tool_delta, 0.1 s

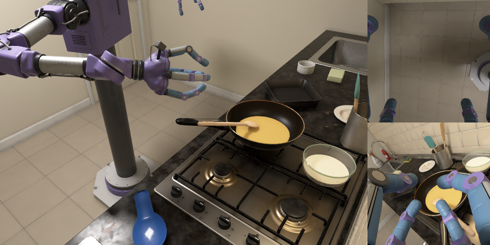R 44 392 786, 97 19 14, -13 93 -35, 51, tips 0 -38 179, 32 0 179, 0 32 179, -33 0 179. L 72 389 1700, 40 92 1, 12 -4 -99, 195, tips 0 110 179, 110 0 179, 0 -110 179, -110 0 179. Camera 710, -2 59 81, 100 3 0

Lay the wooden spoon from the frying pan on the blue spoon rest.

R497501506506508503485t500508496i485500493m500485493r515500493 L500500500
